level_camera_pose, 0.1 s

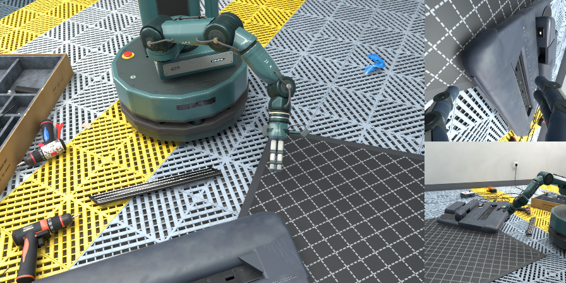R 130 853 798, -12 69 -72, -10 -73 -68, 88, tips 0 -50 125, 10 52 125, -10 52 125. Camera 1049, -4 68 73, 100 6 0
R533713450488569428490427432088t500500500i500500500m500500500

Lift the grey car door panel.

R532725447482551416491414450093t500496498i500501498m500502498
